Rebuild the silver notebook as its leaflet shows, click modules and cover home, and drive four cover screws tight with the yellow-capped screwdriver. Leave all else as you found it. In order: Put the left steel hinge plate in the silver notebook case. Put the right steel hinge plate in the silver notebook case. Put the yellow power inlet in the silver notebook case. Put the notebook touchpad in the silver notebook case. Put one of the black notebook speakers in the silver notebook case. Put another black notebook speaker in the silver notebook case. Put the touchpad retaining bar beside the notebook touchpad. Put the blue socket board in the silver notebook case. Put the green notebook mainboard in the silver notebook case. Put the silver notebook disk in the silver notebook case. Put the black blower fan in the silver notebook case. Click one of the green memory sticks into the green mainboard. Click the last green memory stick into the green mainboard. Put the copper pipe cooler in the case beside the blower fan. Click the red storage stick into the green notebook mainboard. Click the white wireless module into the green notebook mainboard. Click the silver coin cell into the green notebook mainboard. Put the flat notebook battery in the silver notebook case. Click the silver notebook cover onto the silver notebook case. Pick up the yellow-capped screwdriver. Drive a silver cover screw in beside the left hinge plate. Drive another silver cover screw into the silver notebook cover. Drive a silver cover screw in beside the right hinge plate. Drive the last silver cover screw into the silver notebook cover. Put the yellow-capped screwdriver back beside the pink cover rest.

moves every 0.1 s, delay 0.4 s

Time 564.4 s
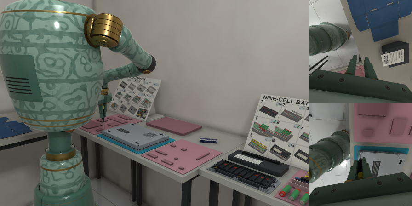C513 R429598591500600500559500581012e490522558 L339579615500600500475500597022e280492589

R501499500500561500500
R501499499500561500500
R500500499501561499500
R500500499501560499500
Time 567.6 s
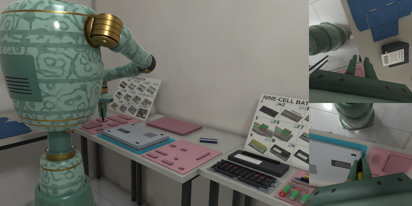C513 R429597591501600500401501512012e490521558 L339579615500600500475500597022e280492589

R501500500500439499500
R500499501499439499500e499503499
R500499501499439500500
R500500501500439500500
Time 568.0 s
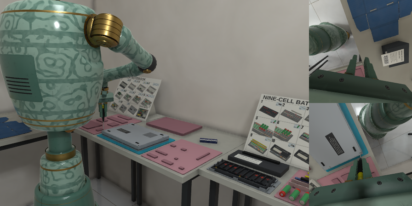C513 R430597591500600500428500431012e491521557 L339579615500600500475500597022e280492589

R500500500500440499500
R500500500500440499500
R500499500500439500500
R500499500500439500500
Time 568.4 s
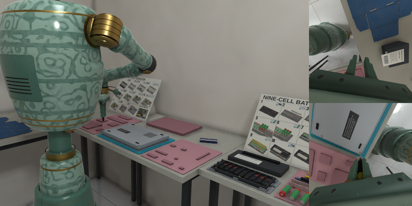C513 R430597591499600500520500402012e491522557 L339579615500600500476500597022e280492589

R499500500500439500500
R499500500500439500500
R499500499500439500500
R500499499501439500500
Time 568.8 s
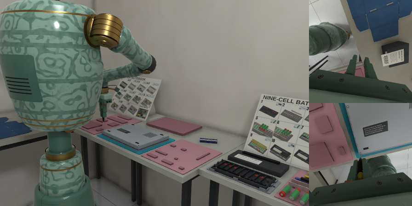C513 R430597591500600500588500453012e491522557 L339579615500600500475500597022e280492589

R500499499500443500500
R500500500500464500500
R500500500500486500500
hold
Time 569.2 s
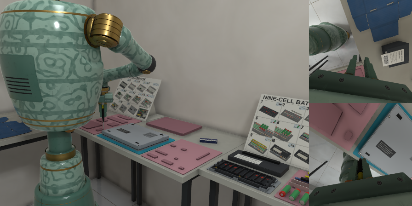C513 R429597591500600500592500539012e491522557 L339579615500600500475500597022e280492589

hold
hold
hold
hold
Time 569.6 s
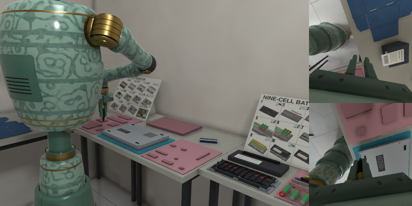C513 R429597591500600500574500567012e491522557 L339579615500600500475500597022e280492589

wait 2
R500501500500487500500
R499502500500474500500
R499502499500469500500
R500501499500476500500
R501500500499507500500
R500500500499541500500
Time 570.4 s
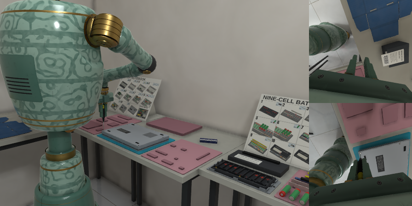C513 R429598592500600500565500576012e490522557 L339579615500600500475500597022e280492589

R500499500500558500500
R501499500501560499500
R501499500501560499500
R500500500500560500500
